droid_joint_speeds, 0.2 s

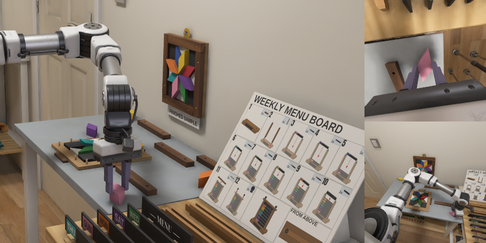R joints -14 95 103 110 90 76 156, 596 -301 33, 0 0 -100, -95 -30 0, 33. Torso joints 589. Base. Camera 294 -1666 598, 31 91 -27, 95 -31 4

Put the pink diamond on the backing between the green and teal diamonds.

[-0.01, 0.04, -0.05, 0.02, -0.06, 0.03, 0.00, 0.76, 0.000, 0.000, 0.000, 0.00]
